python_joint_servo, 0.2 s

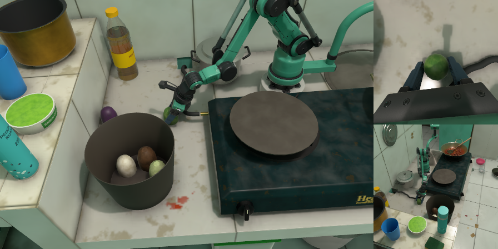R joints 68 39 149 -20 69 -144, 98 -388 631, -15 -46 -88, -98 19 7, 45. Camera 736 -322 1309, -65 -2 -76, 4 100 -6
arm.servo_j([1.184, 0.687, 2.595, -0.341, 1.198, -2.511])
arm.gripper.move(0.045)

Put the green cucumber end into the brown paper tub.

arm.servo_j([1.171, 0.547, 2.432, -0.327, 1.189, -2.503])
arm.gripper.move(0.035)
